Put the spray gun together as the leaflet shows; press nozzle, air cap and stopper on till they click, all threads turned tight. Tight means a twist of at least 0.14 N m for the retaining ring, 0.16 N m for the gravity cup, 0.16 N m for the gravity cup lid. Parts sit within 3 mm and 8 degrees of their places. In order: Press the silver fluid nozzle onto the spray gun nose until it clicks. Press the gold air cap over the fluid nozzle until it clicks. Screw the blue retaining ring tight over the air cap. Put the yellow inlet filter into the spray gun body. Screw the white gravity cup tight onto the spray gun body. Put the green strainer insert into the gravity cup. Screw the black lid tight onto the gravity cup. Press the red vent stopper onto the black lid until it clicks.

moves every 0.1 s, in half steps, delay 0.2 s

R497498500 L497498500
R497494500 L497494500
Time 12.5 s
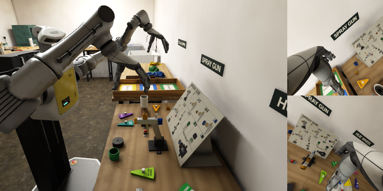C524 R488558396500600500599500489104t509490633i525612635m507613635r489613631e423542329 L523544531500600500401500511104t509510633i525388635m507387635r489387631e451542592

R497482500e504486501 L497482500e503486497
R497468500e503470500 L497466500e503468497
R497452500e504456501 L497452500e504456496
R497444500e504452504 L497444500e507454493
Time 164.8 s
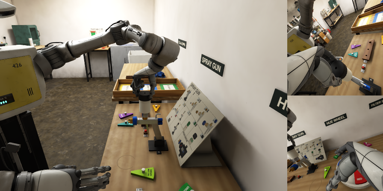C524 R459601338534553577594487468104t509490633i525612635m506613635r489613631e337590281 L501575419499600499584500445053t513484634i525413636m506417635r489454560e472512472

L499474501i500499500m500498500
L500460508500496500500t500499500i501503500m501500500r500503511e494482494
L505454523500486500500i501507500m501500500e491478506
L514466548501470499500i501510500e491482525
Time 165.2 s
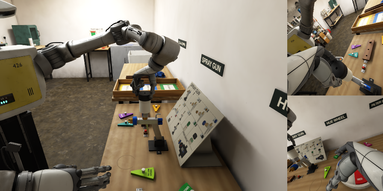C524 R459601338534553577594487468104t509490633i525612635m507613635r489613631e337590281 L501572419499600499584500445056t513486634i525412636m506415635r489454560e472509472

L522498579501444499500i500511500e492498558
L526540598500426500500i500506500e495518581
L523578598499418501500i500506500e496532585
L515604581501420501500t500495499i500503499m500503499
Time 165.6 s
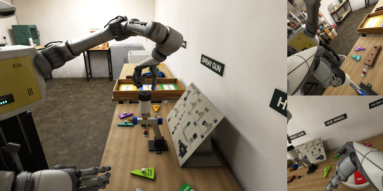C524 R459601338534553577594487468104t509490633i525612635m506613635r489613631e337590281 L504569430500600499596500472049t513485634i526424636m507415635r489457571e469508484

L502618559501426501500t500499500i500502500m500501500
L494626540500436500500t501496500i500502500m500504500e495548555
L490630527499444499500t501495500m500506500e500548540
L484632515500450497500t501491500m500509500e501548530
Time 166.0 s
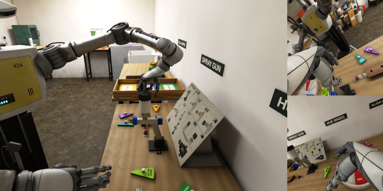C524 R459601338534553577594487468104t509490633i525612635m506613635r489613631e337590281 L507591445499600500596501526044t513482634i526427635m507417635r489457571e468517499

L482632507500458497500t502489500m500509500e507548513
L480628500499466499500t500495499i499503499m500501499
L482612493499474499500t500501500i500500499m500500501
L487590493499484499500t500500501i500499500m500502500
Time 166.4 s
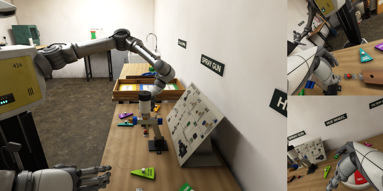C524 R459601338534553577594487468104t509490633i525612635m507613635r489613631e337590281 L504622448499600501580500560028t515472634i526429635m507427635r489457571e468526504

L492560494499492499500t500501500i500499500m500499500e509532486
L494534497t500492499i500504500m500503499r500500499e509518483
L496514499t500498500i500500501m500502500r500500501e506510489
Lt500496500i500500499m500502500r500499500
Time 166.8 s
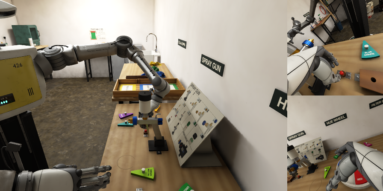C524 R459601338534553577594487468104t509490633i525612635m506613635r489613631e337590281 L503636447499600500575500566029t515473634i525429635m507426635r489457571e470533502

Lt500502501i500498500m500499501r500500501
Lt500500501i500499500m500501500
Lt500501500
hold
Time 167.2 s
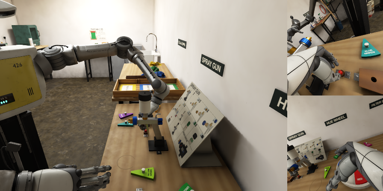C524 R459601338534553577594487468104t509490633i525612635m506613635r489613631e337590281 L503637447500600500575500566026t515470635i526429635m507428635r489457572e470534502

hold
L497508500
L497516500t500499500i500502500m500501500
L499522499t501496500i500505500m500504500
L500522500500500497500i500505500
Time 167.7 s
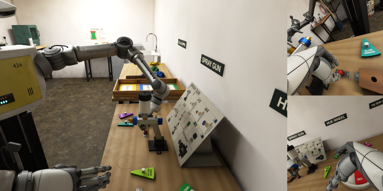C524 R459601338534553577594487468104t509490633i525612635m507613635r489613631e337590281 L503639447500600500575500566025t515470634i525429635m507429635r489457572e470535502

L497520500t501496500i500505500m500504500
L497514500t501496500i500505500m500504500
L497506500500500500500i500505500m500504500
Lt501497500i500506500m500504500
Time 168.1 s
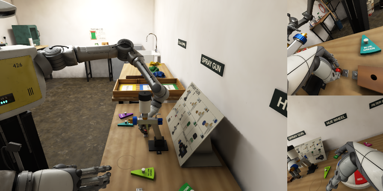C524 R459601338534553577594487468104t509490633i525612635m506613635r489613631e337590281 L503644447501600500575500566014t516465634i526436636m507434635r489457572e471538501

Lt501497500i500506499m500504500
Lt500501500i500501499m500504500
L497496500m500504500
L497484500m500504500
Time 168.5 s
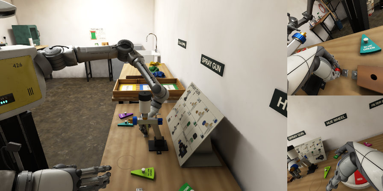C524 R459601338534553577594487468104t509490633i525612635m507613635r489613631e337590281 L503644447500600500575500566008t516464634i526440636m507439635r489457572e471538501

L497468500m500505500
L499448501t500497499m500500499
L500430503500498500500t501492498i499502499m500501498r500500498
L499406504500496500500t501493499i499501500m500500499r500500497
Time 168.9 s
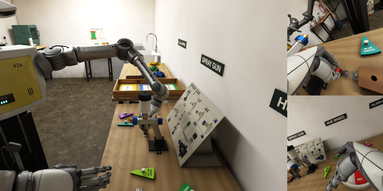C524 R459601338534553577594487468104t509490633i525612635m507613635r489613631e337590281 L503638447501600500575500566009t516465634i526439635m507442636r489457572e470535503

L500386506500494500500t500495499i499502500m500502499r500500497e480444525
L500374506501494501500t500495499i499503499m500503499r500500497e477440522
L501370501501492501500t500494498i499505498r500500497e477444520
L503368494499490501500t500493498m500504498r500500497e477450520
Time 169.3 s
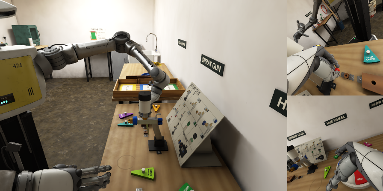C524 R459601338534553577594487468104t509490633i525612635m506613635r489613631e337590281 L503616448501600500573499569007t516463634i525439635m507441635r489457568e465523510

L502370490499488501500t500492497r500500497e479456515
L499372482501486501500t500490497i499505498m500504498r500499497e483458505
L498374469501484501500t500490497r500499497e486458497
L496378453500484500500t500491497r500499497e493462487
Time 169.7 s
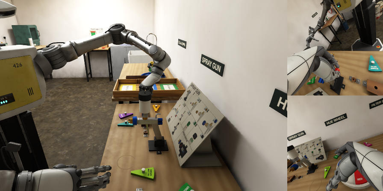C524 R459601338534553577594487468104t509490633i525612635m507613635r489613631e337590281 L504590446500600500567500574006t516462634i525439635m507442635r489456564e459513514

L494386439500482500500t500491497e497462477
L491404422500480500500t500491497r500499498e505464465
L490428409500478500500t500491497e512468455
L488468414500482500500t500491498r500498499e516482454
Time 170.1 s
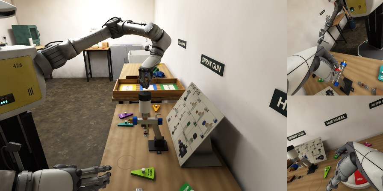C524 R459601338534553577594487468104t509490633i525612635m506613635r489613631e337590281 L503566434500600500556499583006t516462634i525439635m507442634r489455561e458504511

L490502429500488500500t500491498e517494461
L492524460499494501500t500491498e514504475
L496526487t500491497
L497520503t500491497
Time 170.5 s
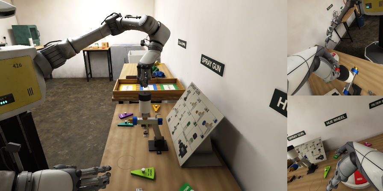C524 R459601338534553577594487468104t509490633i525612635m506613635r489613631e337590281 L502565419499600501548499588006t516462634i525439635m507442635r489453560e460502504

L497508503499500499500t500491497
Lt500491497
L497498500t499491497
Lt499491497
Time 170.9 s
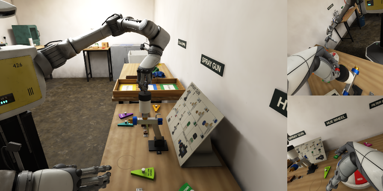C524 R459601338534553577594487468104t509490633i525612635m506613635r489613631e337590281 L502567419500600500548500588006t516462634i525439635m507442635r489453560e460502504

Lt499491497
Lt499491497
Lt499491498
Lt499491498i500505499
Lt499491498
Lt499490497
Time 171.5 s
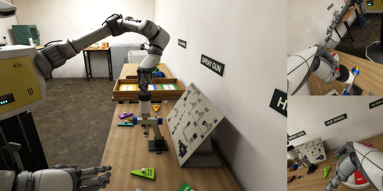C524 R459601338534553577594487468104t509490633i525612635m507613635r489613631e337590281 L502567420500600500548500588006t516463634i525440635m507442634r489453560e460503504

L499504501500500503500t499490497i499506498m499505498
L501508501499500504500t499490497
L501512501t499490497
L499510501t499492497i498505498m500503499
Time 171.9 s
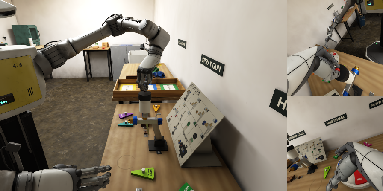C524 R459601338534553577594487468104t509490633i525612635m507613635r489613631e337590281 L502568420498600500548501588005t516462634i526440635m507443634r489453560e461503504

L496504501500500500500t499493498m500501500
Lt499494498
Lt499493498
Lt499493498
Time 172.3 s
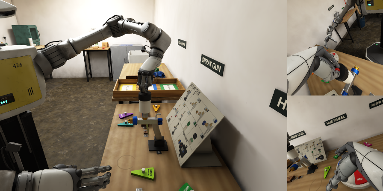C524 R459601338534553577594487468104t509490633i525612635m506613635r489613631e337590281 L502570420498600499548502588005t516462634i526440635m507443634r489453560e461504504

Lt499493498
Lt499493498
Lt498493498
Lt498493498
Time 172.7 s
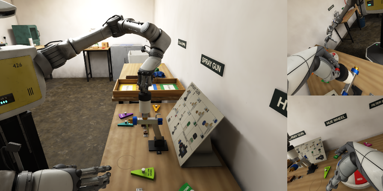C524 R459601338534553577594487468104t509490633i525612635m507613635r489613631e337590281 L502570420498600500548502588005t516462634i526440635m506443635r489453560e461504504

Lt499495499i499504499
Lt500498500i500501500
Lt500501500i500499500m500499500
L497500500
Li500499500m500498500
Lt500501500i500499500m500498500
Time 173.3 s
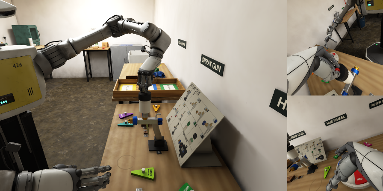C524 R459601338534553577594487468104t509490633i525612635m506613635r489613631e337590281 L502570420498600500548502588007t516464634i526438635m506443634r489453560e461504504

Lt500502500i500497500m500497501
Lt500502500m500497501
Lm500498500
Lt500499500m500496500r500502504
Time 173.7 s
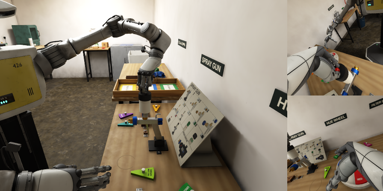C524 R459601338534553577594487468104t509490633i525612635m507613635r489613631e337590281 L502570420498600500548501588012t516465634i526436635m506440635r489453560e461504504

L499496501t500499500i500499500m500495500r500501506
L499492501t500501500i500497500m500494500r500501506
L499486501497496503500r500501506
L500480503489490508500r500502505
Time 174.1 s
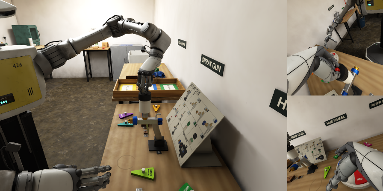C524 R459601338534553577594487468104t509490633i525612635m507613635r489613631e337590281 L502569420498600499548502588016t516466634i526434635m506434635r489455566e461504504

L503478506480482514500
L503480509473474518500e494536540
L503486509469472519500r500500501e494550548
L501492507473476518500e495548541
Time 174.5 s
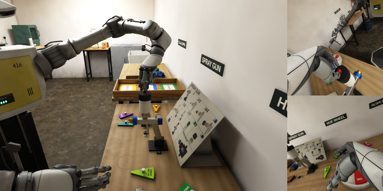C524 R459601338534553577594487468104t509490633i525612635m506613635r489613631e337590281 L502565420490599486537516592018t516466634i526432635m506433635r489457571e460507510

L499494504480482514500e497536528
hold
L497498500496498501500
hold
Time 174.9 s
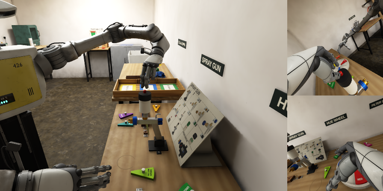C524 R459601338534554577594487468104t509490633i525612635m507613635r489613631e337590281 L503564420483594471522532592018t516467634i526432635m506432635r489456571e458514517

hold
Li500499500
Lt501493500i501486502m501494503r500500501
Lt506468494i503460499m501468506r500501517
Lt511446481i503434485m500435498r496473551
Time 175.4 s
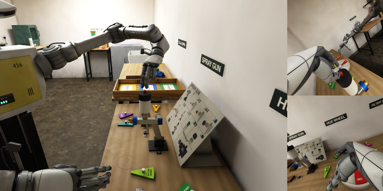C524 R459601338534553577594487468104t509490633i525612635m507613635r489613631e337590281 L503564420483594470522533592019t516466634i526429636m507431635r489457571e458514517

Lt512441471i502431470m498423482r493417551
Li500458476m497437472r492394520
Lt505478482i499481485m498470481r496417487
Lt501494495i499493493m499489490
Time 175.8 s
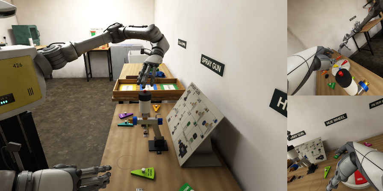C524 R459601338534553577594487468104t509490633i525612635m506613635r489613631e337590281 L503564420483594470522533592037t528405611i529353613m506350624r482384630e458514517

Lt500502501i496507507m499503503r500489491
Lt498514502i490539526m499546520r500518511
Lt496531494i491576530m500596503r504576515
Lt494547484i495586516m502602463r507605480
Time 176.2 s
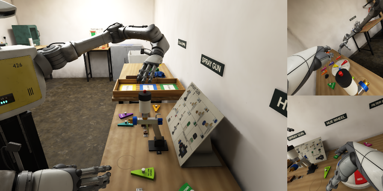C524 R459601338534553577594487468104t509490633i525612635m506613635r489613631e337590281 L503564420483594470522533592030t529401606i524359619m504351624r481351613e458514517

Lt495539484i499559502m503564450r507582450
Lt498521484i501529497r504535448
Lt499508494i500508498
Lt500505497i500505499m500501493r500500491
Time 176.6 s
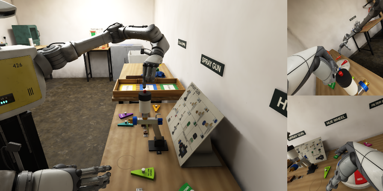C524 R459601338534553577594487468104t509490633i525612635m507613635r489613631e337590281 L503564420483594470522533592000t523447590i518442636m506452587r489457580e458514517

Lt500503498i500505499
L496502499i500505499
L496508499
L496512499e506514497
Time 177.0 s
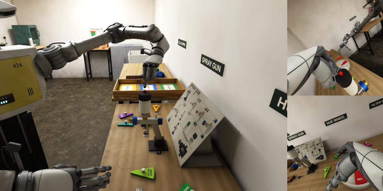C524 R459601338534553577594487468104t509490633i525612635m506613635r489613631e337590281 L503564420483594470522533592000t523452587i518447635m506453581r489457571e458514517

L497512500e507520499
L497512500e507520499
L497514500e507520499
L497514500e507520499
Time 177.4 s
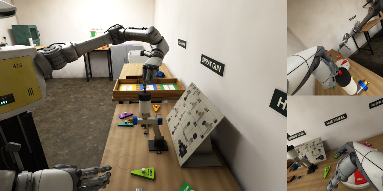C524 R459601338534553577594487468104t509490633i525612635m506613635r489613631e337590281 L503568420483594470522533592000t522452587i519450634m506453580r489457571e459517518

L496516501
L497522500
L499524501i500499500
L499526501501500501500i500498501
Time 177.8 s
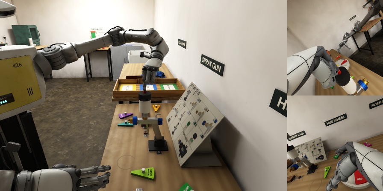C524 R459601338534553577594487468104t509490633i525612635m506613635r489613631e337590281 L502568420484594470522534592000t522452587i519449634m506453580r489457571e459519518

hold
L499528501i499497501
hold
hold
L497500500
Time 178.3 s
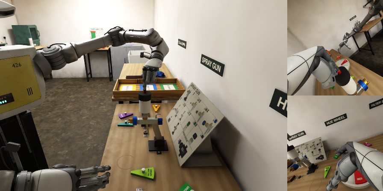C524 R459601338534553577594487468104t509490633i525612635m507613635r489613631e337590281 L502568420483594469522534591000t522452587i519448634m506453580r489457571e459520518

L494476503500500500500
L479460512i500499500
L460450531
L441448549i500501500
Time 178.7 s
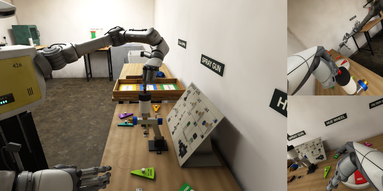C524 R460601338534553577594487468104t509490633i525612635m506613635r489613631e337590281 L502566420483594469522534591000t523452587i518447635m506453580r489457571e457519520

L434448559i500498501
L440454556i500499500
L451462548
L464472532
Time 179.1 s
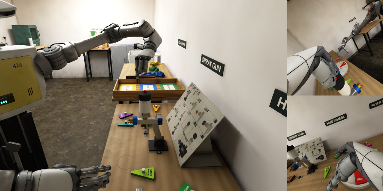C524 R459601338534553577594487468104t509490633i525612635m507613635r489613631e337590281 L491556430484594469522534591000t522452587i519448635m506453580r489457571e446514532

L476482521
L486492511
hold
hold
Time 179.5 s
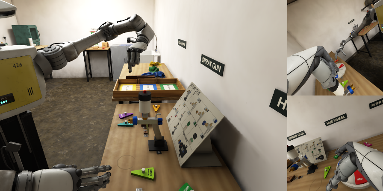C524 R459601338534553577594487468104t509490633i525612635m507613635r489613631e337590281 L485551437484594469522534591000t522453587i519451634m506453580r489457571e441513536

hold
Lt500499502i499495502m500500501
Lt498501518i499482505m500499512
Lt493518540i500460505m499485536
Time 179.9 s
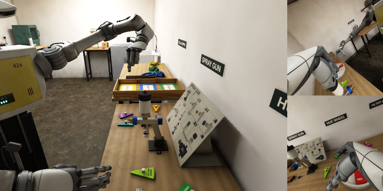C524 R459601338534553577594487468104t509490633i525612635m507613635r489613631e337590281 L485551437483594469522534591000t522453587i519451634m506453580r489457571e441513536

Lt488548544i504449501m499461549
Lt489552528i506459498m501438540
Lt493540508i507473496m501454519
Lt497518498i504488497m501473503
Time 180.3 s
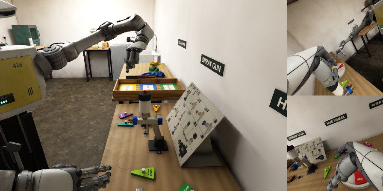C524 R459601338534553577594487468104t509490633i525612635m507613635r489613631e337590281 L484551437483594469522534591047t514481633i520406639m505430625r489457571e441513536

Lt499507499m500489500
hold
hold
hold
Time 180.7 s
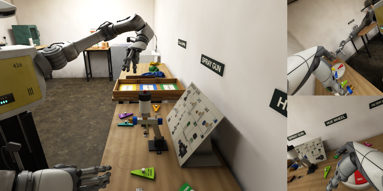C524 R459601338534553577594487468104t509490633i525612635m507613635r489613631e337590281 L484551437483594469522534591103t509509633i525390636m506390635r489457571e441513536

hold
hold
hold
hold
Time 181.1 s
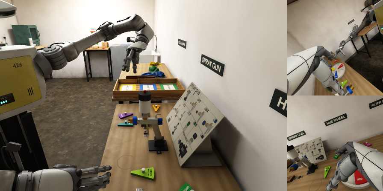C524 R459601338534553577594487468104t509490633i525612635m507613635r489613631e337590281 L484551437483594469522534591104t509510633i525390636m506388635r489457571e441513536

hold
hold
hold
hold
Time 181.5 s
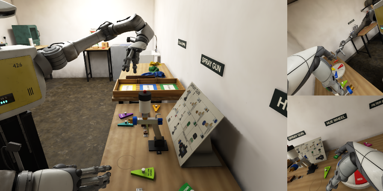C524 R459601338534553577594487468104t509490633i525612635m507613635r489613631e337590281 L484551437483594469522534591104t509510633i525390636m506388635r489457571e441513536

done
